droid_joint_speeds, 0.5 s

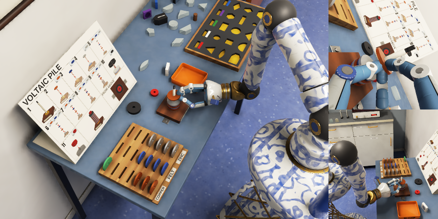R joints 22 63 8 125 -66 -82 51, 528 109 81, 67 74 -8, 67 -55 49, 1, tips 0 -8 145, 10 6 146, -6 1 145. Torso joints 570. Base. Camera -32 725 1171, 42 -40 -82, -69 -72 0

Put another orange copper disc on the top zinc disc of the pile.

[0.00, 0.06, 0.00, -0.04, -0.01, -0.01, -0.02, 1.00, 0.000, 0.000, 0.000, 0.000, 0.000, 0.000, 0.000, 0.000, 0.000, 0.000, 0.000, 0.000, 0.000]
